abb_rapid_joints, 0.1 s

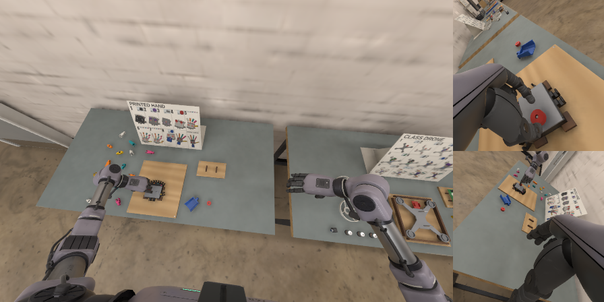R joints -12 55 130 82 -76 -48, 340 -299 299, 0 1 -100, 18 98 1, 96, tips 15 -12 123, 26 105 124, 5 106 125, -16 106 122, -40 102 103. L joints -1 39 68 78 -84 -112, 300 473 65, 0 0 -100, 0 100 0, 20, tips 15 -22 124, 23 -70 126, 5 -44 72, -11 -41 64, -27 -38 58. Torso joints 705. Base. Camera 218 7 944, 39 4 -92, 11 -99 0
T_ROB_R: MoveAbsJ [-11.8,54.5,129.5,82.1,-76.3,-48.4], vmax, fine, tool0;
T_ROB_R: g_MoveTo 96.0;
T_ROB_R: Set_thumb [15.0,-12.1,123.0];
T_ROB_R: Set_index [25.9,105.5,124.4];
T_ROB_R: Set_middle [5.0,106.4,125.3];
T_ROB_R: Set_ring [-16.1,106.2,121.7];
T_ROB_R: Set_little [-39.7,102.1,103.2];
T_ROB_L: MoveAbsJ [-1.3,39.2,68.4,77.7,-83.9,-112.0], vmax, fine, tool0;
T_ROB_L: g_MoveTo 19.7;
T_ROB_L: Set_thumb [15.3,-22.2,124.0];
T_ROB_L: Set_index [22.6,-70.3,125.7];
T_ROB_L: Set_middle [5.0,-43.5,72.4];
T_ROB_L: Set_ring [-11.4,-40.6,64.2];
T_ROB_L: Set_little [-27.2,-38.1,58.0];
Set_torso [705.3];
Set_base [0.0,0.0,0.0];

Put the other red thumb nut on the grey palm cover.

T_ROB_R: MoveAbsJ [-11.9,54.7,129.5,82.1,-76.2,-48.4], vmax, fine, tool0;
T_ROB_R: Set_thumb [15.0,-12.0,123.1];
T_ROB_R: Set_index [25.9,105.4,124.4];
T_ROB_R: Set_middle [5.0,106.3,125.3];
T_ROB_R: Set_ring [-16.1,106.2,121.8];
T_ROB_R: Set_little [-39.7,102.0,103.2];
T_ROB_L: MoveAbsJ [-6.5,38.8,77.5,77.9,-80.4,-104.4], vmax, fine, tool0;
T_ROB_L: g_MoveTo 21.2;
T_ROB_L: Set_thumb [15.3,-20.3,124.0];
T_ROB_L: Set_index [22.6,-72.3,125.8];
T_ROB_L: Set_middle [5.0,-43.6,74.5];
T_ROB_L: Set_ring [-11.5,-40.1,65.7];
T_ROB_L: Set_little [-27.4,-37.7,59.5];
Set_base [0.1,-0.1,0.0];
